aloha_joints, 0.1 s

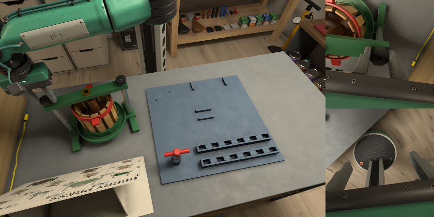R joints 94 42 -81 132 -80 97 -89, 402 -136 329, 0 0 -100, 0 -100 0, 110. L joints 90 5 -94 59 92 -86 -90, 706 -28 234, 1 0 -100, 58 -82 0, 33. Torso joints 757. Base. Camera 922 426 684, -53 -18 -83, -30 95 -2
[1.574, 0.079, -1.642, 1.038, 1.600, -1.508, -1.566, 0.30, 1.637, 0.732, -1.407, 2.297, -1.396, 1.694, -1.561, 1.00, 0.757, 0.000, 0.000, 0.000]

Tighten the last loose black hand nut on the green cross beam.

[1.570, 0.073, -1.635, 1.032, 1.605, -1.516, -2.072, 0.21, 1.639, 0.733, -1.405, 2.299, -1.395, 1.694, -1.560, 1.00, 0.757, 0.000, 0.000, 0.000]
